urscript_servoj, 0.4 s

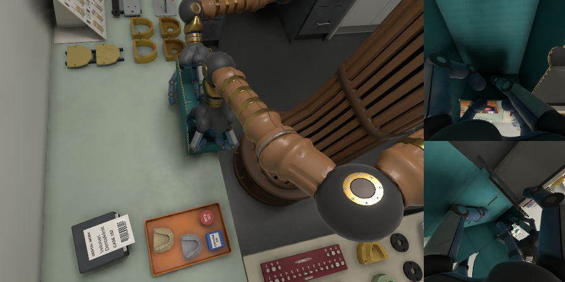R joints 68 30 -86 96 80 -78 -72, 594 -78 882, -1 81 -59, -1 59 81, 31, tips 0 -30 178, 93 0 179, 0 20 179, -103 4 179. L joints 25 76 -113 100 66 -88 123, 599 104 878, 5 31 -95, -74 -63 -24, 16, tips 0 1 179, 35 0 132, 0 -35 131, -35 0 131. Torso joints 440. Base. Camera 744 397 1624, -19 -37 -91, -97 20 12
servoj([1.1897, 0.5225, -1.4959, 1.6793, 1.4045, -1.3670, -1.2530]) # right
rq_move(215) # right
set_thumb([0.000, -0.030, 0.178]) # right
set_index([0.093, 0.000, 0.179]) # right
set_middle([0.000, 0.020, 0.179]) # right
set_ring([-0.103, 0.004, 0.179]) # right
servoj([0.4444, 1.3291, -1.9695, 1.7497, 1.1498, -1.5396, 2.1535]) # left
rq_move(234) # left
set_thumb([0.000, 0.001, 0.179]) # left
set_index([0.035, 0.000, 0.132]) # left
set_middle([0.000, -0.035, 0.131]) # left
set_ring([-0.035, 0.000, 0.131]) # left
set_torso([0.440])
set_base([0.000, 0.000, 0.0000])

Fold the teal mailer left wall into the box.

servoj([1.1885, 0.5138, -1.4880, 1.6541, 1.4291, -1.3649, -1.2826]) # right
rq_move(196) # right
set_thumb([0.000, -0.045, 0.181]) # right
set_index([0.101, 0.000, 0.179]) # right
set_middle([0.000, 0.020, 0.180]) # right
set_ring([-0.112, 0.004, 0.177]) # right
servoj([0.4539, 1.3142, -1.9843, 1.7503, 1.1164, -1.5068, 2.1655]) # left
rq_move(239) # left
set_thumb([0.000, -0.001, 0.178]) # left
set_middle([0.000, -0.034, 0.133]) # left
set_ring([-0.035, 0.005, 0.142]) # left
set_torso([0.438])
set_base([0.000, 0.000, 0.0007])
